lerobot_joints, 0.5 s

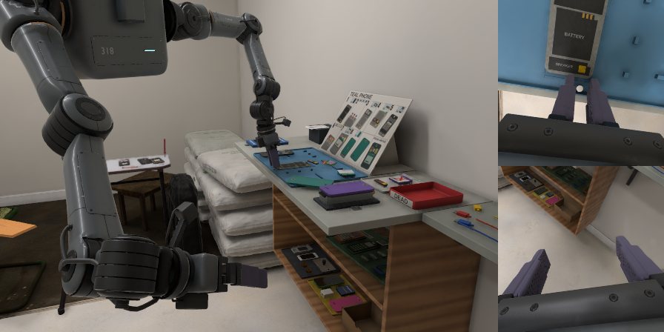R joints 47 3 79 28 -62 -97 86, 592 -242 59, 14 84 -52, 92 8 37, 94. L joints 6 93 -59 121 -34 -34 -23, 236 482 31, 14 17 -98, 77 -64 0, 20. Torso joints 537. Base. Camera 918 -653 412, -55 78 -28, 82 57 -3
{"right_j1.pos": 46.5, "right_j2.pos": 2.8, "right_j3.pos": 78.7, "right_j4.pos": 28.3, "right_j5.pos": -62.0, "right_j6.pos": -97.2, "right_j7.pos": 85.7, "right_grip.pos": 100, "left_j1.pos": 5.6, "left_j2.pos": 92.6, "left_j3.pos": -59.4, "left_j4.pos": 121.2, "left_j5.pos": -34.3, "left_j6.pos": -34.1, "left_j7.pos": -23.5, "left_grip.pos": 21, "t1.pos": 536.9, "forward.pos": 0.0, "left.pos": 0.0, "turn_left.pos": 0.0}

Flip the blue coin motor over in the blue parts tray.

{"right_j1.pos": 46.5, "right_j2.pos": 2.9, "right_j3.pos": 78.6, "right_j4.pos": 28.3, "right_j5.pos": -62.0, "right_j6.pos": -97.1, "right_j7.pos": 85.6, "right_grip.pos": 100, "left_j1.pos": 5.1, "left_j2.pos": 91.1, "left_j3.pos": -59.9, "left_j4.pos": 119.4, "left_j5.pos": -32.6, "left_j6.pos": -34.7, "left_j7.pos": -25.1, "left_grip.pos": 17, "t1.pos": 536.9, "forward.pos": 0.1, "left.pos": 0.0, "turn_left.pos": 0.0}
